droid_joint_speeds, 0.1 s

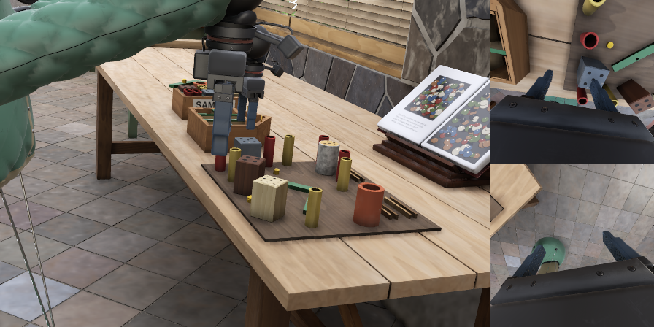R joints 102 78 -80 109 -80 110 -147, 639 -541 1076, 0 0 -100, 0 -100 0, 110. L joints 116 52 -116 118 101 -79 79, 679 238 909, -1 1 -100, 31 -95 -1, 72. Torso joints 526. Camera 662 -1408 1310, 2 95 -30, 100 1 9

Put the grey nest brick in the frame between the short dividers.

[0.00, 0.00, 0.00, 0.01, 0.00, 0.00, 0.01, 0.00, -0.09, -0.22, 0.09, -0.08, 0.02, 0.03, 0.15, 0.35, 0.001]
